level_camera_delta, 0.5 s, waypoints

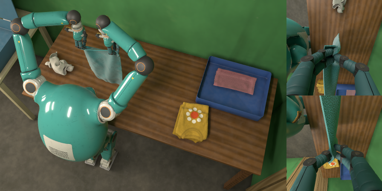R -203 1299 945, 14 99 -4, 34 -1 94, 0, tips 0 -7 146, 12 6 148, -12 5 148. L -396 1327 1018, -1 100 1, 34 0 94, 0, tips 0 8 143, 12 -10 146, -12 -6 144. Base. Camera 1775, -3 89 46, 100 3 0

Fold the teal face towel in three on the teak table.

R501500500500500500500t500527484i500478489m500479489 L501500500500500500500t500484491i500516493m500513494 B495415499
